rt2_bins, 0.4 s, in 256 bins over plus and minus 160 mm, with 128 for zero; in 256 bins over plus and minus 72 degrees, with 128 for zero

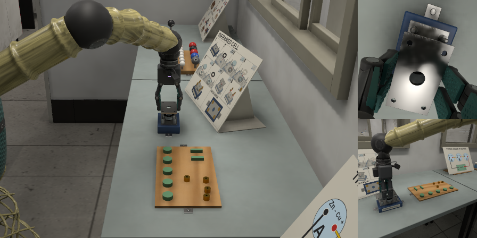R 733 202 85, 0 1 -100, -100 2 0, 58. Camera 681 -1275 728, 5 90 -43, 100 -5 2

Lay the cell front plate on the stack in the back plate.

0 127 120 121 128 127 128 146
